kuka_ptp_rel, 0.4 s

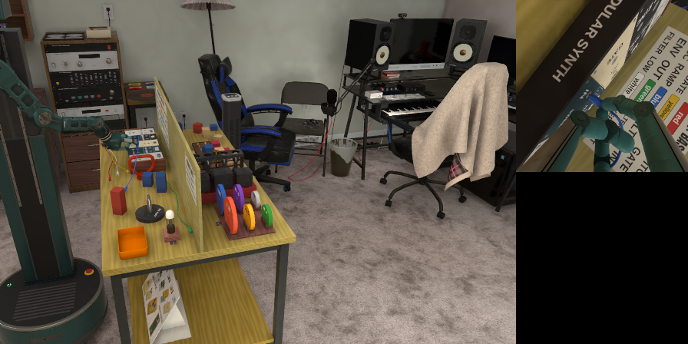R joints -123 22 54 -7 -50 13, -210 505 909, -36 85 -39, -17 36 92, 16, tips 0 29 106, 8 5 149, -9 5 150. Torso joints 833. Base. Camera 1923 485 1792, -85 27 -45, 29 96 3

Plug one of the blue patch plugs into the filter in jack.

PTP_REL {A1 -0.06, A2 0.33, A3 -0.96, A4 -0.10, A5 0.60, A6 0.18}
GRIP(1.4)
SET_thumb({thumb_x 0.0, thumb_y -0.9, thumb_z -2.1})
